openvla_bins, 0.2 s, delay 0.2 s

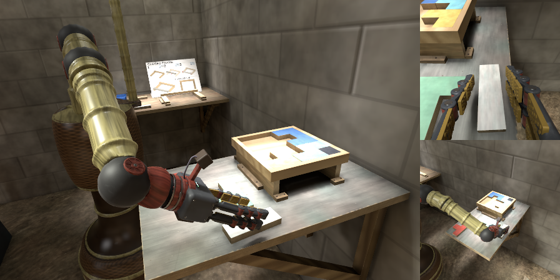R 86 154 520, 81 31 50, 39 34 -85, 53. Camera 411, -6 -92 -40

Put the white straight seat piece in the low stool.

128 133 129 128 128 128 103
